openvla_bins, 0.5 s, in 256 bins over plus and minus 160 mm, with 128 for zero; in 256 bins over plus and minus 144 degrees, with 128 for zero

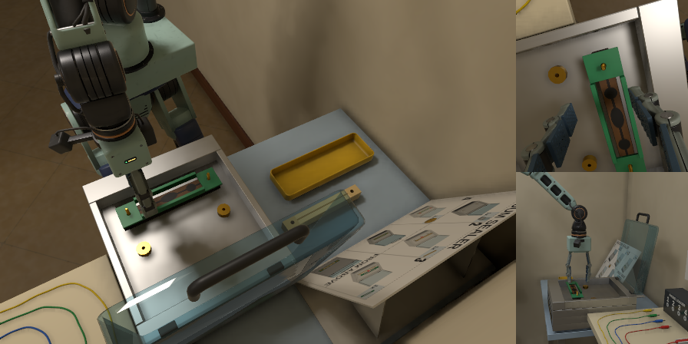R -217 38 706, -3 59 81, -51 -71 49, 66. Base. Camera 805, 4 -58 -81

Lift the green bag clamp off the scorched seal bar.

128 121 132 128 128 128 122 128 128 128
